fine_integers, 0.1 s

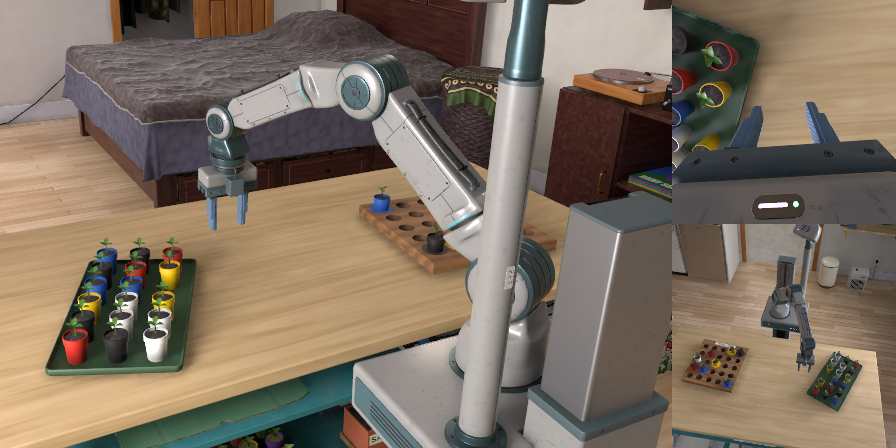R 630 267 134, 10 0 -99, 6 -100 0, 53. Base. Camera -780 771 779, 81 -44 -40, -46 -89 3
63007,26678,13364,-31342,-1011,-1612,5252,0,0,0

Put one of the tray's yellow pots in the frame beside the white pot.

63016,32455,13048,-31258,-1688,-1486,5253,-1,0,2
